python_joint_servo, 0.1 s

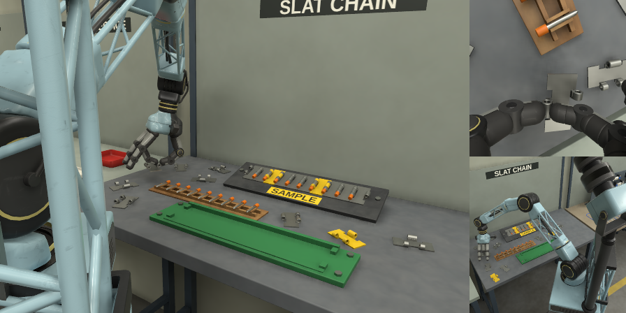R joints 31 48 22 83 -8 58 -117, 786 -178 55, -6 19 -98, -28 94 20, 4, tips 0 -15 159, 30 98 176, 0 12 161, -30 98 176. Torso joints 505. Camera -375 -205 394, 95 -19 -26, -19 -98 2
arm.servo_j([0.549, 0.840, 0.392, 1.441, -0.137, 1.012, -2.042])
arm.gripper.move(0.004)
arm.move_thumb(0.000, -0.015, 0.159)
arm.move_index(0.030, 0.098, 0.176)
arm.move_middle(0.000, 0.012, 0.161)
arm.move_ring(-0.030, 0.098, 0.176)
torso.move(0.505)

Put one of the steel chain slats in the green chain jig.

arm.servo_j([0.612, 0.745, 0.380, 1.606, -0.082, 0.922, -1.962])
arm.gripper.move(0.000)
arm.move_thumb(0.000, 0.001, 0.148)
arm.move_index(0.030, 0.099, 0.175)
arm.move_middle(0.000, -0.013, 0.144)
arm.move_ring(-0.030, 0.099, 0.175)
